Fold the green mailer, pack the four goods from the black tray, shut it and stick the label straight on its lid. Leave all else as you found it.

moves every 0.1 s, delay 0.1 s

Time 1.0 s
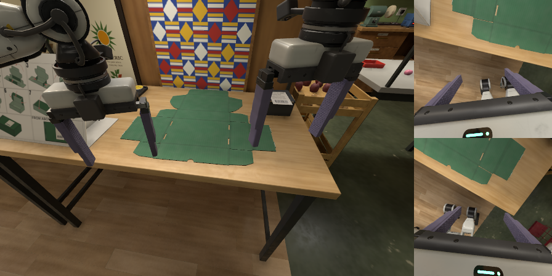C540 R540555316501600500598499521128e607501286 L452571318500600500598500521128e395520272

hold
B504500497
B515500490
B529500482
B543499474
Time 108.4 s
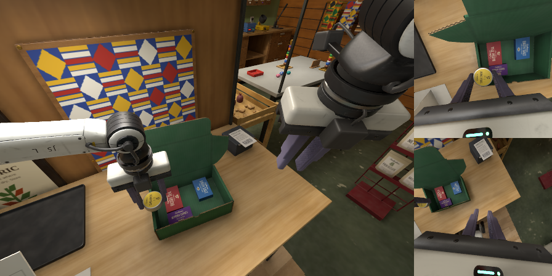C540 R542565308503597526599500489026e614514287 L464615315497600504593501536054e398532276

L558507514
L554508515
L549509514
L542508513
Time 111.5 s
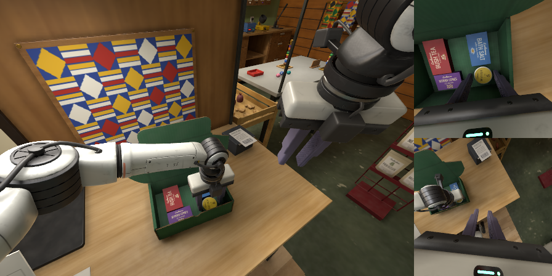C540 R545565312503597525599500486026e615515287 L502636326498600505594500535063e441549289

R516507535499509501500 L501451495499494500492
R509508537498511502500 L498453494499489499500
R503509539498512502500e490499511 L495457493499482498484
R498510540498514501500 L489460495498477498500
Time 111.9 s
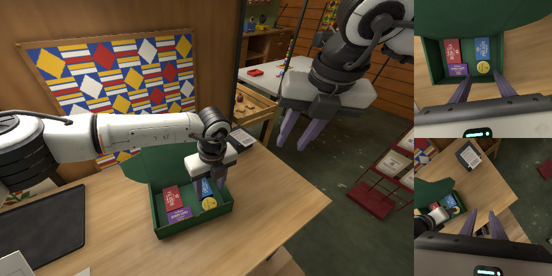C540 R550569328504598521596502471035e617520287 L502615324499600505588499548063e436537289

R493511540498515502500 L483463497498475498475
R488512538498516502500 L478465499498473498500
R484511534497517502500 L476465501498473498497
R478511530497517503500 L476465502498473498500
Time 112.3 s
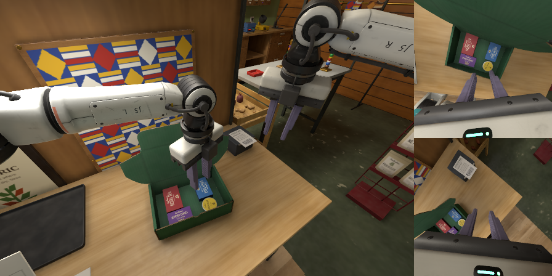C540 R547574345506599515586502449035e608520295 L494599323501600502563497578035e428528288

R473512526498517503500 L477465504499473498500
R470512524498517502500 L477463508499473498500
R469512523498517502500 L477461512498473497500
R470512521497517503500 L478460516498473497500
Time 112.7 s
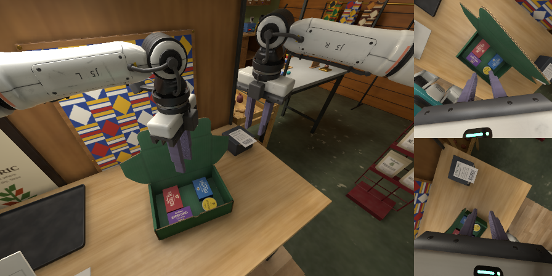C540 R535579356505600508570502429035e594521305 L484583326504600502525497597035e419521284

R472512517497517503500e468503512 L479460519499474498500
R474511512498516502500e471502509 L479463522499475499500
R477511509498515502500e477504506 L479469524499476498500
R480510507498514503500 L482481528499480498500
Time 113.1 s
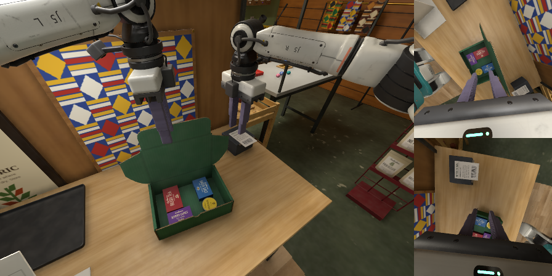C540 R524584363503600502550500413035e579522311 L474566335507600502486499599035e417513281

R484509505498512502500 L485492530499485499500
R489507503499508501500 L490498523500490500500
R494503502500504501500 L494499513501494500500
L497500505
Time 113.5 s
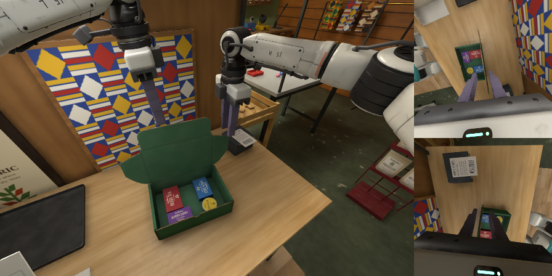C540 R518588365501600499536499407035e571524313 L468562345509600502465501594035e423512282

R499500500
R500501500500500500500
hold
R500502500500500500491 L500502500500500500491
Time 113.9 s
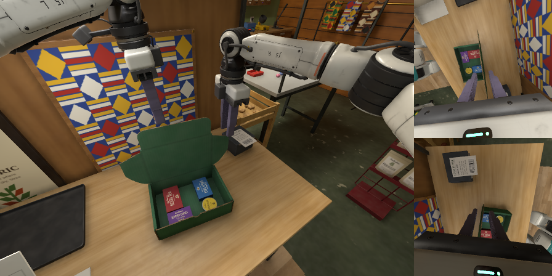C540 R517588365500600499535499406035e571524313 L468562346509600503464501593035e423512283

R500512499500501500500 L502513500
R501523499500502500490 L503525501500501501490
R501528499 L502531502
R500526499 L503529501501500500473
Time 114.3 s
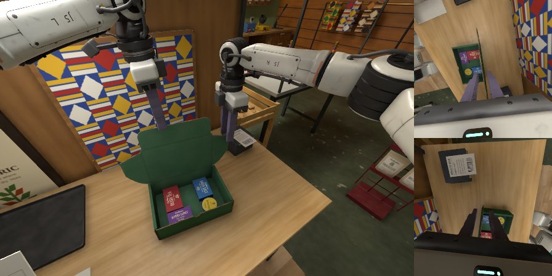C540 R518595364500600499533499406032e572527313 L469569346508600502465500594025e422515283

R500516499500500500475 L501518500
R500505500 L500505500
hold
L499504500501500500500
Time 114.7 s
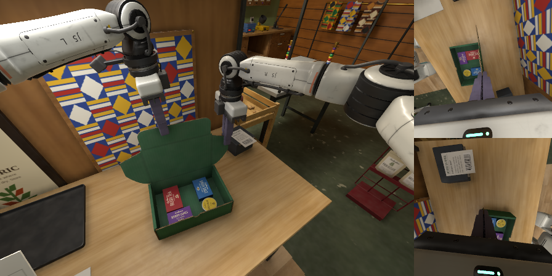C540 R518600364500600499533499406002e572530314 L469575347508600503465500594002e421518284

L500505498509500504500e485491492
L501506495518500507500e475486487
L502507493523500509500
L502508492524500510500
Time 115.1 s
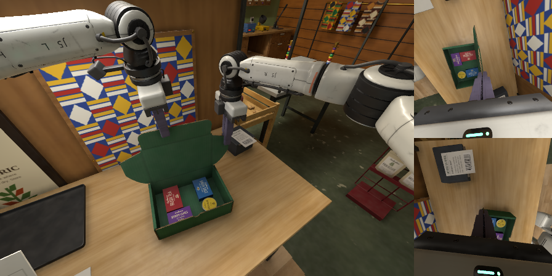C540 R518600364500600499533499406002e572530314 L470575345501597522466479592002e415514281

L502509493524500510500
L501510493524500510500
L501511494524499510500
L501511495524499510500
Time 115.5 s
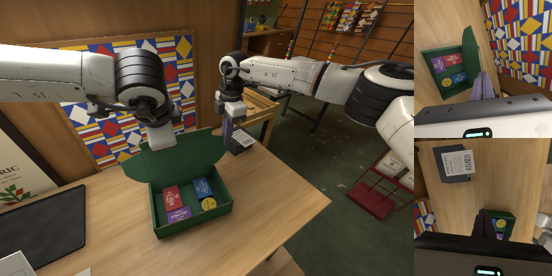C540 R518600364500600499533499406002e572530314 L472577341488580558472441576002e410508277

L500512496523499510500
L500512497523499510500
L500512497523498510500
L500512497522498509533
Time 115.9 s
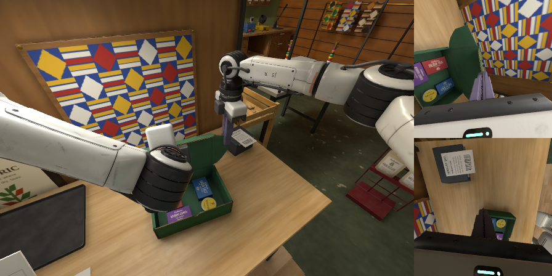C540 R518600364500600499533498406002e572530314 L473580338479549584483413547002e420508280

L499508498514498506500
L499504500504498502500
hold
hold
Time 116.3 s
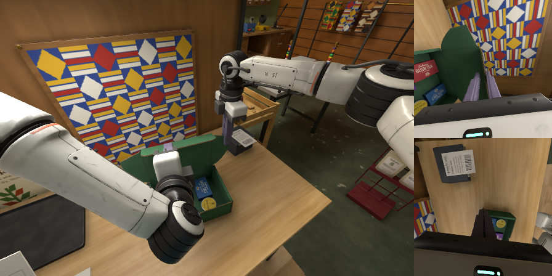C540 R518600364500600499533499406002e572530314 L473583337476531592489405529030e432514285

hold
L500500500499500500505
L500493496491500497500
L501483490481499493500
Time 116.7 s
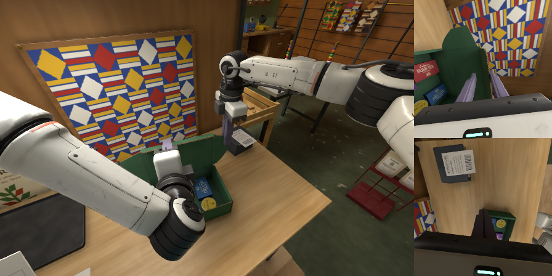C540 R518600364500600499534499406002e573530314 L473583337475534591488406532040e431514285

L501477488476499491500
L500475489476500491497
L493477489478500492500
L484482487479499494495e469489479
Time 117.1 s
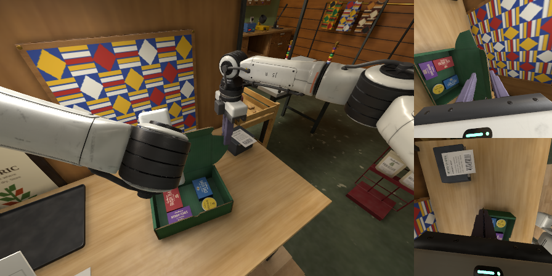C540 R518600364500600499533499406002e572530314 L473572332481566573477425562040e416505277

L473488484482498496500e468493478
L464493481484497498500
L461500485484497498500
L462505494483498496500
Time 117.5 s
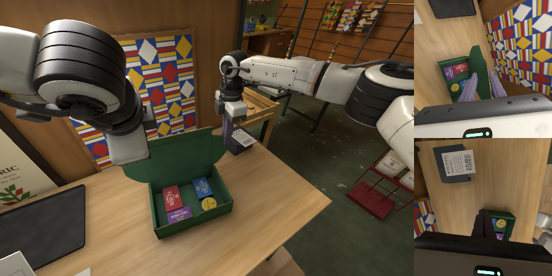C540 R518600364500600499533499406002e572530314 L460567325484584552471446579035e402502268

L465512505480498495500
L469517514477498493500
L473522519477499492500
L475525520478499492500
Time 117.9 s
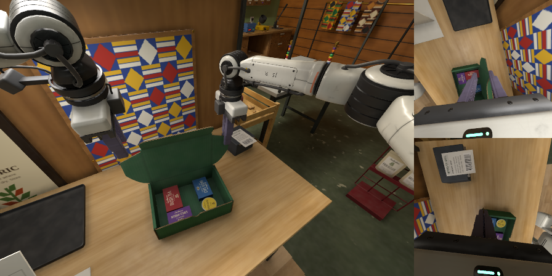C540 R518600364500600499533499406002e572530314 L445573328492597522465476591035e393509265

L481528516484499494500
L489530510491500497500
L493524505495500499500
L497514503
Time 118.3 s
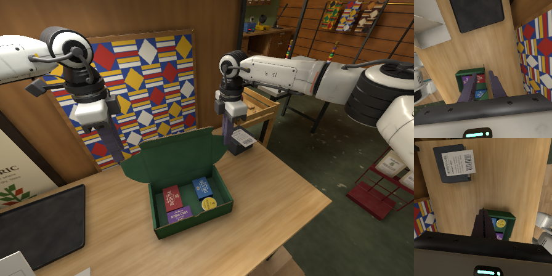C540 R518600364500600499533499406002e572530314 L438585334500600500463500593035e396518271

L499505502500500500500
hold
hold
L500512501500501500491
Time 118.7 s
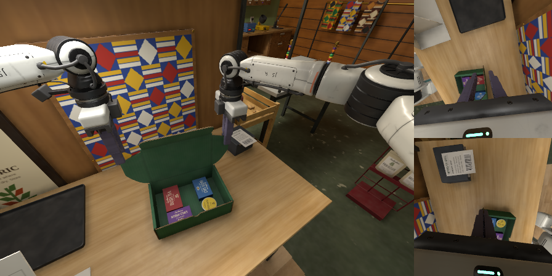C540 R518600364500600499533499406002e572530314 L438588334501600499463501593035e396521272

L499524502500501500490
L499529502
L500527500
L500516500501501500475
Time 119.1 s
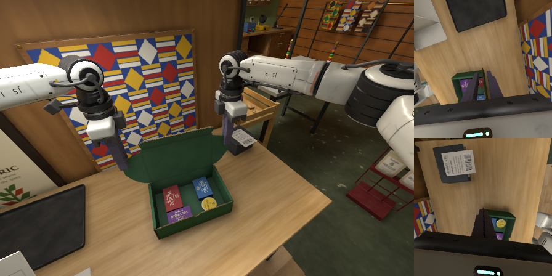C540 R518600364500600499533499406002e572530314 L438597335501600499464502593025e396525273

L500505500
hold
R500500499500502500500 L501500499501497500500
R501500493501512500500 L504500494502487500500e497494497
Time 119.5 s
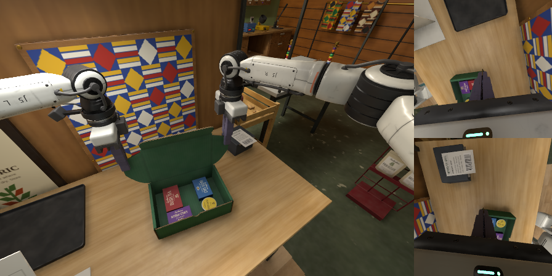C540 R518600364500600499533499406002e572530314 L438600335500600499465501593002e396527273

R502500487502523501500 L507500489503477501500
R502501484502528501500 L510501488503472501500
R501501483502530501500 L511501488503470500500
R498501483501530501500 L512501489502470499500
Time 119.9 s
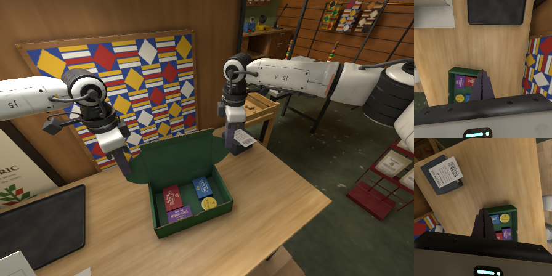C540 R519600359499600503499503400002e579529312 L440600330499600503435497576002e393524271

R497501484500529501500 L513501491502470499500
R495501485500529502500 L514501492502471499500
R494501485501529502500e504494498 L514502493503471499500
R493502485501529503500 L515502493504471499500
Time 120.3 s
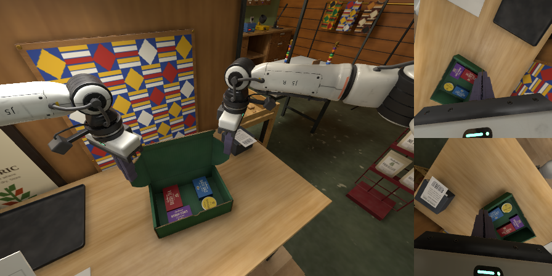C540 R518601352498600506456505410002e584528311 L446601326498600506409496540002e393523271

R492502485501529504500 L516502494504471499500e506493503
R492503486502527504500 L516503495505472498500e506493503
R492504487503526505500 L515504496507474498500
R493505487504524506500 L514505495508477499500
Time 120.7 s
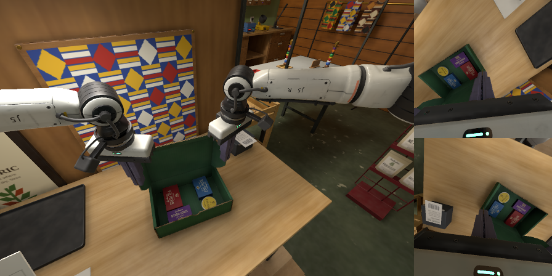C540 R514602346496599512423504437002e586527310 L452602323496599512400496497002e395520271

R494506487506521507500 L514506495510479499500
R496508488508518508500 L513508494512482500500
R498510487510514508500 L511510492514486501500
R500512487512509508500 L508513491515491502500
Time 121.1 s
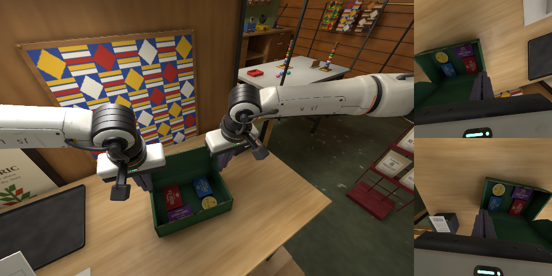C540 R512605341490596527407501463002e591527308 L458605321490596526405499468002e398519273

R502514488514505507500 L506515490516495504500
R503515490515503506500 L504515490516497505500
R503516491514501506500 L503516490516499505500e522508514
R503515493513501505500 L503515492514499505500e524512515
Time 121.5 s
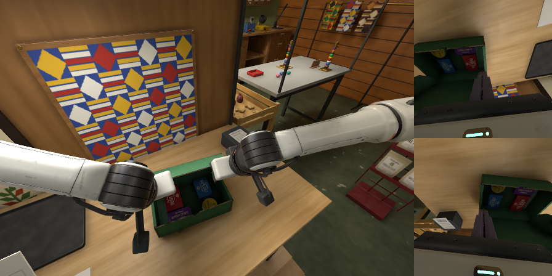C540 R513611336482585550405498469002e597533306 L460611317482585549408503462002e404520277

R503513494511500504500 L503513494513499504500e522516514
R502509496507500503500e501512498 L502510496509500503500
R501505498503500501500e500504500 L501505498505500502500
R500502499501500500500e499500501 L500502499
